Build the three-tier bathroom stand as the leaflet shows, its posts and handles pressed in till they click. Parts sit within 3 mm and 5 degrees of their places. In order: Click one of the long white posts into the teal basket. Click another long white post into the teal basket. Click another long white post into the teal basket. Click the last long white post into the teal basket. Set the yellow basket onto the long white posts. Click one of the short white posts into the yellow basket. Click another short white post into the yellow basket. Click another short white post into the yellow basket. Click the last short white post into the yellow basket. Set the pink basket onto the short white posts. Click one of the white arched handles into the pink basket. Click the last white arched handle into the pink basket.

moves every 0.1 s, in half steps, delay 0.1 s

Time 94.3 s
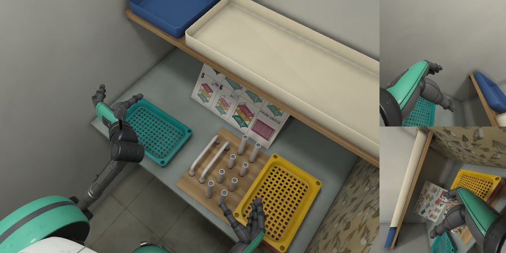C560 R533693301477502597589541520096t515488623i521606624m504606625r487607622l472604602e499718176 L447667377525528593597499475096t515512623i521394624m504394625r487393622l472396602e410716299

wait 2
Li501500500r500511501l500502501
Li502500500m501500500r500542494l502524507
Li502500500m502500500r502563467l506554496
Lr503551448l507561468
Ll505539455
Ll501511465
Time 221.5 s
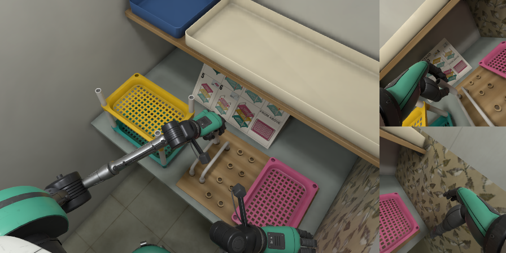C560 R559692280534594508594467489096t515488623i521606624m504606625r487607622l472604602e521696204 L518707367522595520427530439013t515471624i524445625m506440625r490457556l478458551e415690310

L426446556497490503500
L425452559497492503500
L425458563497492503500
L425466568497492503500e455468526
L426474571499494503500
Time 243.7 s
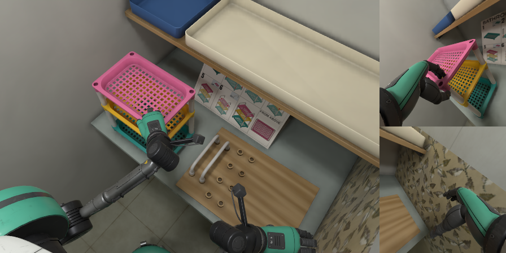C560 R559692280534594508594467489096t515488623i521606624m504606625r487607622l472604602e521696204 L472694363489593534529536411040t515480624i524428626m507421625r490458556l478459551e418697291

L506470499t500501500m500503500r501503503l500501504
L508450499m500504500r500501506l500501503
L513438499502502499500l501501505
L536444497505504496500r500500503l501501504e534490527
L571462497508508488500r500500502l501501504e538490518
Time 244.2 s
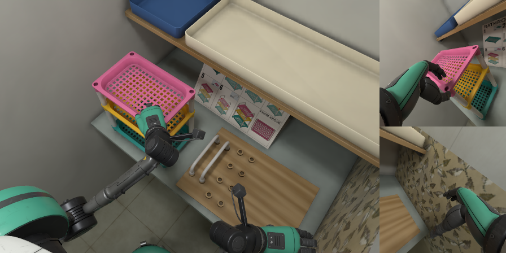C560 R559692280534594508594467489096t515488623i521606624m504606625r487607622l472604602e521696204 L472685363489593535529536411041t515481624i524426626m507425625r490460562l478460555e421697294

L595496498511510484500r500500502l500500502e538494503
L604528498511508484500r500500502l500500502
L598558499504500489500r500500502
L587578504498488495500r500500502
L571586508490478498500
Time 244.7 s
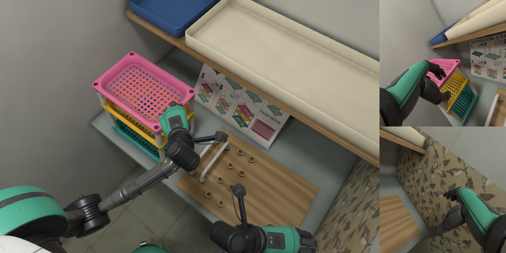C560 R559692280534594508594467489096t515488623i521606624m504606625r487607622l472604602e521696204 L493686363501591541529539413041t515481624i524426626m507425625r490460565l478461560e432695295

L551588513484470498500
L536586513483468496500e553480505
L532584512483468490500e536478523
L528582514485470485500e524478531
L528580514487470480500e520480531
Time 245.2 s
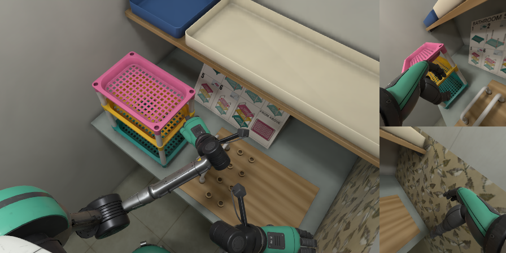C560 R559692280534594508594467489096t515488623i521606624m504606625r487607622l472604602e521696204 L504706366496595531549529417041t515481624i524426626m507425625r490460566l478461560e445691295

L528582514490472476500e518484521
L527582512492474473500e514488516
L526584510497474473500e511490510
L526586510500476474500e509488511
L523576507500484480500e509490511
